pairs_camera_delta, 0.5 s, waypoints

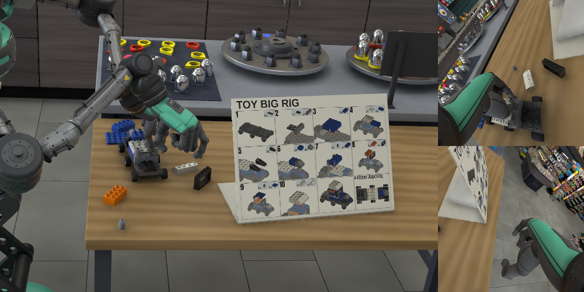R -87 16 1624, -8 88 46, 97 18 -17, 39, tips 15 10 115, 15 84 116, 6 43 74, -10 41 66, -21 39 59. L -167 1 1920, -8 89 46, -65 30 -69, 3, tips 16 -35 124, 15 -61 126, 6 -45 62, -10 -43 56, -22 -42 51. Base. Camera 969, 8 -89 -46

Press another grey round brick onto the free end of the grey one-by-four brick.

R: position x=+0 y=+0 z=+0 grip=+1 thumb thumb_x=+0 thumb_y=+0 thumb_z=+0 index index_x=+1 index_y=+0 index_z=+1 middle middle_x=+0 middle_y=+0 middle_z=+0 ring ring_x=+0 ring_y=+0 ring_z=-1 little little_x=-1 little_y=+0 little_z=-1 | L: position x=-1 y=+3 z=+1 rotation rx=+0.0 ry=+0.0 rz=+0.1 grip=-3 thumb thumb_x=+1 thumb_y=-10 thumb_z=-3 index index_x=+1 index_y=+9 index_z=-3 middle middle_x=+0 middle_y=+0 middle_z=+0 ring ring_x=+0 ring_y=+0 ring_z=+0 little little_x=+0 little_y=+0 little_z=+0 | base forward=+0 left=+0 turn_left=+0.0
